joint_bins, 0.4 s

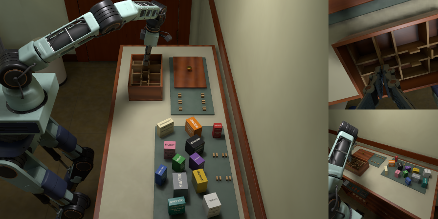R joints -19 66 44 64 -33 72 -121, 461 411 101, -21 0 -98, -1 -100 0, 4. Torso joints 370. Base. Camera 528 -906 1077, 1 71 -71, 100 -1 1

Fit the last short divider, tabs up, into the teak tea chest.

128 129 128 129 128 126 128 0 128 128 128 128
